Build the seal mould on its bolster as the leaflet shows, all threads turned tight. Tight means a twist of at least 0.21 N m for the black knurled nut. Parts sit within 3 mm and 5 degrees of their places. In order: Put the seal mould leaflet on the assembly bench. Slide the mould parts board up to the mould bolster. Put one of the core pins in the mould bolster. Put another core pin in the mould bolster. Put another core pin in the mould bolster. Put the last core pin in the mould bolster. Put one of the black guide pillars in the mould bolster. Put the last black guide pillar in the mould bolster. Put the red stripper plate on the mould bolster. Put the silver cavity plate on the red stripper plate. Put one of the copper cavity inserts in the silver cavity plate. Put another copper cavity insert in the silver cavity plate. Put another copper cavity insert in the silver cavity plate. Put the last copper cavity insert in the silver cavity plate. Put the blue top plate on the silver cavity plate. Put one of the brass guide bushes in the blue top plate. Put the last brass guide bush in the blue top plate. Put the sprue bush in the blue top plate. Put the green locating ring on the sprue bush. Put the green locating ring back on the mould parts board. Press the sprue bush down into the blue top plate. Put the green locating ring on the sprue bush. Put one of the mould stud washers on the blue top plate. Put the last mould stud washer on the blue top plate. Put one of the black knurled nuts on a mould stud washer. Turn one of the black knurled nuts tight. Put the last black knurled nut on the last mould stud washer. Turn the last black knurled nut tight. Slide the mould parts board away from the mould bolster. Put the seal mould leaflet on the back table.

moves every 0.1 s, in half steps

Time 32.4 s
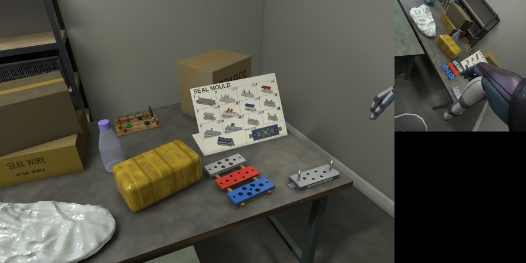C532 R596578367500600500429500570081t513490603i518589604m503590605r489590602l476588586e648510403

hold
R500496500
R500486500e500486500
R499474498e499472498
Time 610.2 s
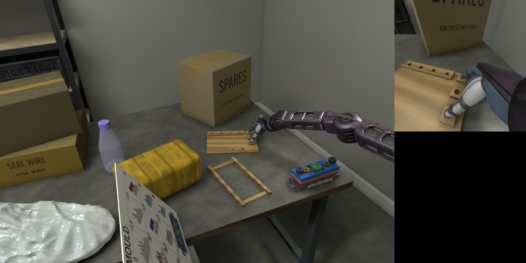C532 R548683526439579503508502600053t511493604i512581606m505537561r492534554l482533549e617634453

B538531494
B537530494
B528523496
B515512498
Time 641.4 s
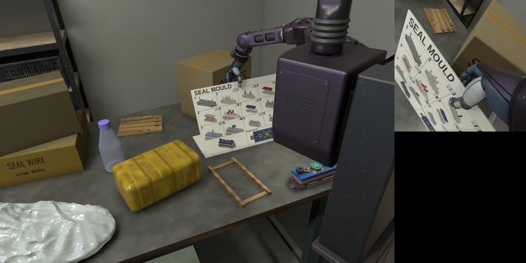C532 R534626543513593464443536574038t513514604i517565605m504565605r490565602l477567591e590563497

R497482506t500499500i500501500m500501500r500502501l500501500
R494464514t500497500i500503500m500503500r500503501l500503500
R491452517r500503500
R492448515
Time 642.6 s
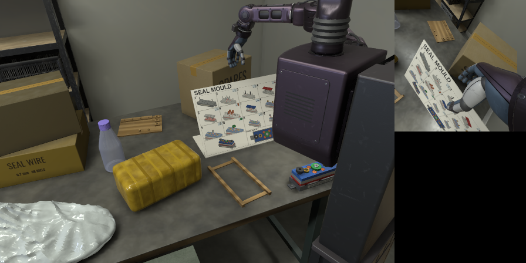C532 R535599537512593465443536574059t513504604i518575606m503575605r489576602l477576591e596550495

R508472456t500496500i500504500
R510474458t500495500i500505500m500505500r500505500l500506498
R507474461
R507478466e523486492
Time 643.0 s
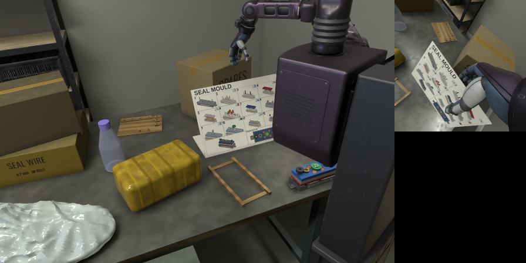C532 R537593529512593465443536574069t513499604i518581606m503580605r489581602l477581589e603547493

R505486479e516490493
Re506496497
hold
hold
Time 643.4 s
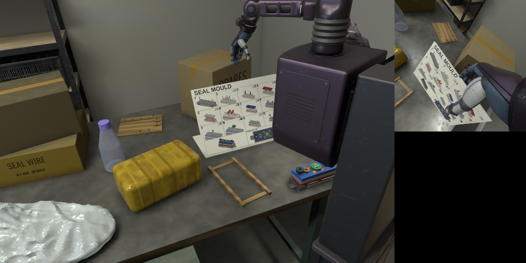C532 R538593527513593465443536574070t513498604i518581606m503581605r489581602l477581589e605546493

hold
hold
hold
hold
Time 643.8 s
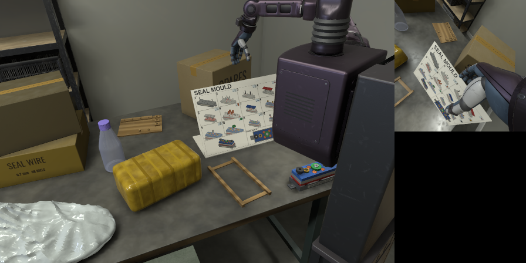C532 R538593527513593465443536574070t513498604i518581606m503581605r489581602l477581589e605546493

hold
hold
hold
hold
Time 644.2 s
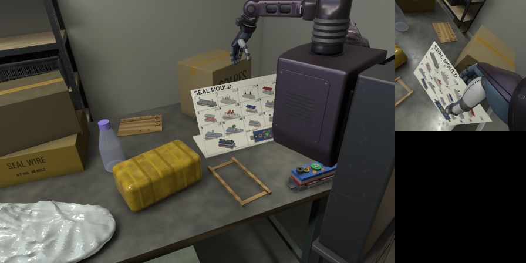C532 R538593527513593464443536574070t513498604i518581606m503581605r489581602l477581589e604546493

done
